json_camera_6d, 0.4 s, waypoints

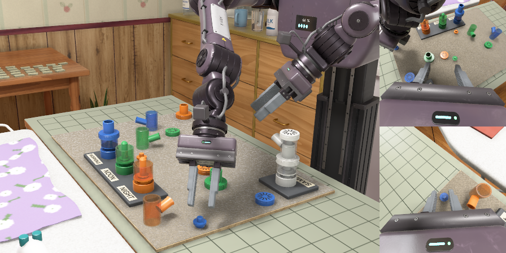R 22 138 924, -12 94 -32, -98 -7 17, 28. L 154 -37 1098, -72 65 25, 1 -35 94, 58. Base. Camera 1371, 1 -94 -35
{"right": {"position": [0.022, 0.138, 0.924], "rotation": [-0.134, -0.339, -0.931, -0.984, -0.069, 0.166], "gripper": 0.028}, "left": {"position": [0.154, -0.037, 1.098], "rotation": [-0.697, -0.674, -0.246, 0.006, -0.349, 0.937], "gripper": 0.058}, "base": [0.000, 0.000, 0.000]}

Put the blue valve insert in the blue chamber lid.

{"right": {"position": [0.020, 0.137, 0.925], "rotation": [-0.135, -0.339, -0.931, -0.984, -0.068, 0.167], "gripper": 0.028}, "left": {"position": [0.152, -0.037, 1.099], "rotation": [-0.696, -0.674, -0.248, 0.005, -0.350, 0.937], "gripper": 0.058}, "base": [0.000, 0.000, 0.000]}
